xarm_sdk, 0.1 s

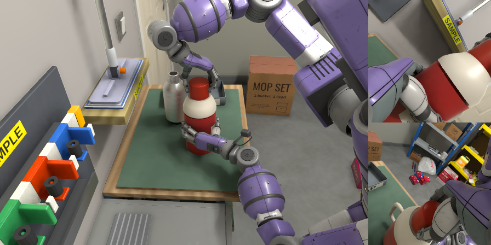R 431 -348 1089, 0 0 -100, -97 -23 0, 54, tips 17 10 125, 21 79 125, 4 80 125, -13 73 121. L 429 -337 952, 11 -99 0, -99 -11 0, 96, tips 15 11 123, 21 -108 123, 4 -107 125, -13 -107 122. Base. Camera 494 434 1575, -1 -78 -63, -100 5 -5
right.set_servo_cartesian([431.2, -348.1, 1089.1, 179.8, 0.3, -76.8])
right.set_gripper_position(480)
right.move_thumb(17.4, 10.2, 124.6)
right.move_index(20.9, 78.7, 125.3)
right.move_middle(3.6, 80.0, 125.3)
right.move_ring(-12.7, 72.7, 121.3)
left.set_servo_cartesian([429.3, -337.5, 951.9, -46.8, -89.9, 143.3])
left.set_gripper_position(850)
left.move_thumb(15.5, 11.2, 122.9)
left.move_index(20.9, -107.9, 122.8)
left.move_middle(3.9, -107.3, 125.3)
left.move_ring(-12.7, -106.6, 121.9)
base.move(0.0, 0.0, 0.0)

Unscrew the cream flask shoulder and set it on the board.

right.set_servo_cartesian([433.8, -346.9, 1089.1, 180.1, 0.0, -51.8])
right.set_gripper_position(347)
right.move_thumb(15.6, 53.2, 112.6)
right.move_index(20.1, 52.5, 119.1)
right.move_middle(4.6, 63.3, 121.2)
right.move_ring(-12.0, 67.9, 120.4)
left.set_servo_cartesian([428.4, -338.0, 951.9, 46.4, -89.9, 49.9])
left.set_gripper_position(784)
left.move_thumb(13.5, -23.8, 124.8)
left.move_index(19.9, -82.0, 128.1)
left.move_middle(4.4, -87.4, 126.3)
left.move_ring(-12.2, -90.9, 124.8)
